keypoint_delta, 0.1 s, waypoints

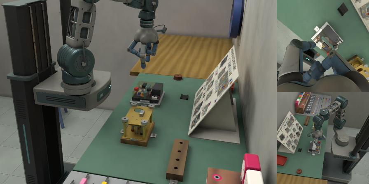R 41 442 1359, 0 100 0, -23 0 -97, 69, tips 0 -43 157, -23 0 98, 0 45 158, -21 0 124. Base. Camera 617, 1 40 92, 100 -2 0

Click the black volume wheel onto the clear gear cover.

done
